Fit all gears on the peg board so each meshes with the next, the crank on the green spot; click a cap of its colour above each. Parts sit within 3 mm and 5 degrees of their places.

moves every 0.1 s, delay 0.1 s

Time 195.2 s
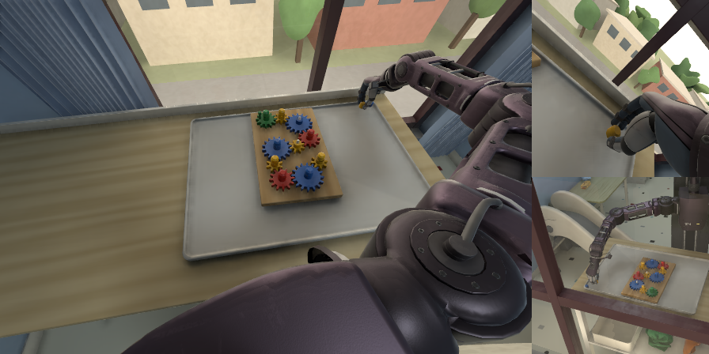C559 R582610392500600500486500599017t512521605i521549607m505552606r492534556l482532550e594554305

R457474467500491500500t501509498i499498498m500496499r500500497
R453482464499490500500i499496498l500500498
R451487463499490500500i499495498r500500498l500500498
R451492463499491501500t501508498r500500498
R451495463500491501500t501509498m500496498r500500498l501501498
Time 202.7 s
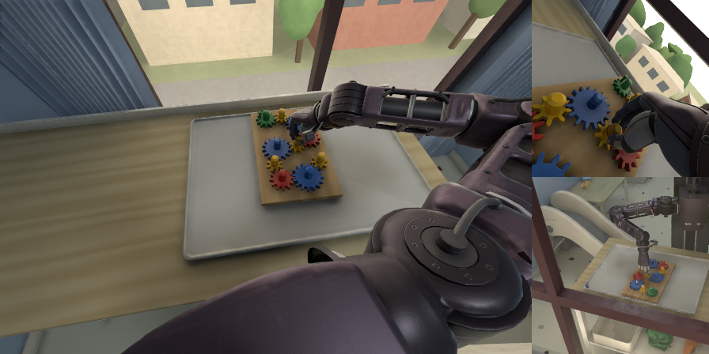C559 R524606347501600500448500586016t513524605i521552606m505552606r492534555l482533550e597554301

Rt500507499i499497499m500495498l500500498
Rr500500497
Rt501504499l501500498
Rr500501498l500501498
hold
R501495501t500502500i500499500m500498500l500501500
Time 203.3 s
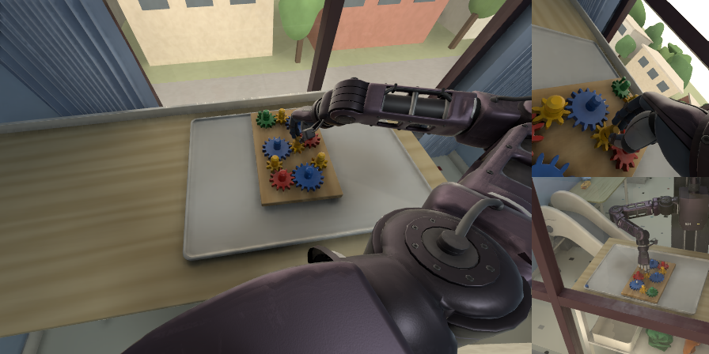C559 R523604347500600500448500586012t513527604i520551606m505551605r492534551l482534546e597553301

R504487503500502500500t500500501i500501500m500501500r500499501l500499501
R514483510500506500500t500497500i500503500m500503500r500499501l500499501
R529486521500512500500t500486500i500514500m500514500r500500502l500499502
R541491530500517500500t500485500i500515500m500515500r500500502
R547496535500520500500m500512500
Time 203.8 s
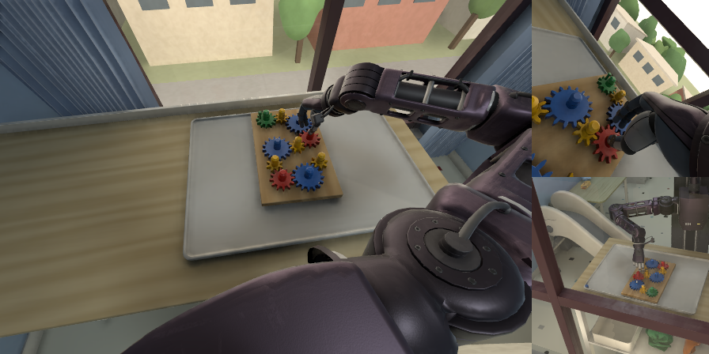C559 R531599353500600500458500591025t513520604i520559606m505558605r492534553l482533548e599552299

R548498536501520500500r500500502l501500501
R548499536501520500500l501500501
R548500536500520499500
R548500536500520499500l500500501
R548500536500520499500
